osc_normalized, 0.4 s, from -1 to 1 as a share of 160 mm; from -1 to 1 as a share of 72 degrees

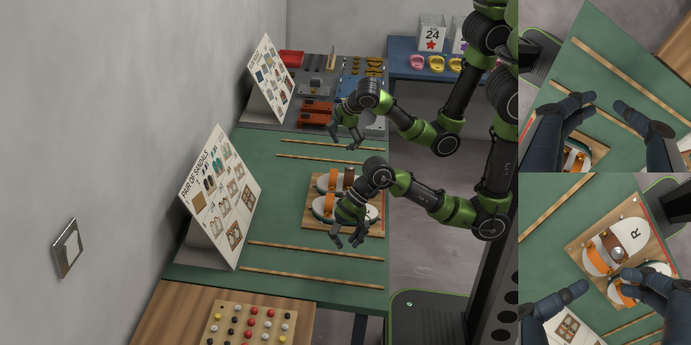R 483 -122 185, 0 0 -100, -87 50 0, 38, tips 0 -28 129, 12 27 131, -12 27 130. L 437 301 121, 0 0 -100, 87 50 0, 23, tips 0 20 146, 12 -20 146, -12 -19 147. Base. Camera 452 1485 1139, 16 -81 -56, -98 -20 0

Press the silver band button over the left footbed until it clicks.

[-0.002, -0.053, 0.019, 0.000, 0.000, 0.000, 0.39, 0.000, 0.000, 0.000, 0.000, 0.000, 0.000, 0.000, 0.000, 0.000, 0.000, 0.000, 0.000, 0.000, 0.000, 0.000, 0.64, 0.000, 0.000, 0.000, 0.000, 0.000, 0.000, 0.000, 0.000, 0.000, 0.000, 0.000, 0.000]
